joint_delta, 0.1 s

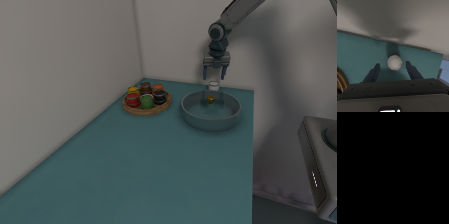R joints 19 29 -9 104 -9 38 53, 528 -266 940, 7 -23 -97, -95 -31 0, 72. Torso joints 501. Base. Camera 401 565 1294, 34 -76 -55, -92 -38 -5

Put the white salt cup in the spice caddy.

R507498499507500495493500 B500500500
